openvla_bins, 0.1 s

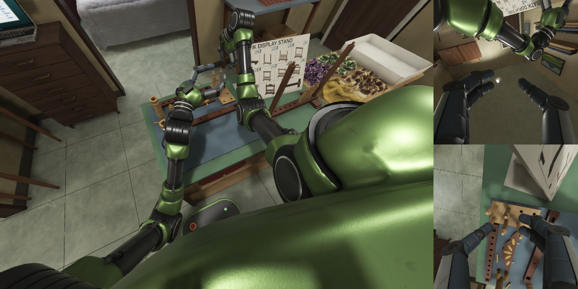R 55 -442 783, 2 35 94, 66 70 -27, 44, tips 0 -31 145, 12 30 147, -12 30 146. L -1 -239 485, 74 -66 10, -67 -74 10, 39, tips 0 29 145, 12 -28 146, -12 -27 146. Base. Head -26 61. Camera 673, 0 -48 -88

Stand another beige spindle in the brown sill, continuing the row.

128 131 134 123 127 127 88 128 128 128 128 128 128 128 128 128 128 128 128 128 128 128 80 128 128 128 128 128 128 128 128 128 128 128 128 128 128
